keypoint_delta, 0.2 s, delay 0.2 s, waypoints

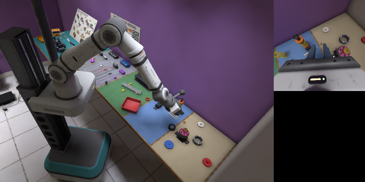R 308 730 642, 67 72 17, 25 -1 -97, 26. Base. Camera 853, 4 67 74, 100 -7 0

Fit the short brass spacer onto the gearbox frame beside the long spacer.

R502557496501500499500499498 B500500500
